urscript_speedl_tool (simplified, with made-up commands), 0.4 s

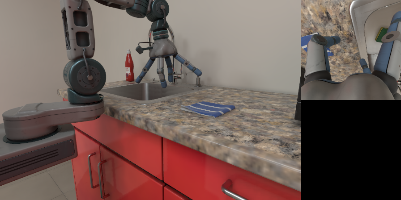R 64 104 764, 13 99 0, 32 -5 95, 90, tips 0 -53 158, 124 0 138, 0 56 158, -124 0 138. Camera 1096, -1 23 97, 100 3 0

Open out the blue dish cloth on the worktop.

speedl(in_tool([-0.115, -0.150, 0.033, 0.10, 0.14, 0.66]), a=5)
rq_move(172)
set_thumb([0.000, 0.041, 0.000])
set_index([0.000, 0.000, 0.000])
set_middle([0.000, -0.037, 0.000])
set_ring([0.000, 0.000, 0.000])
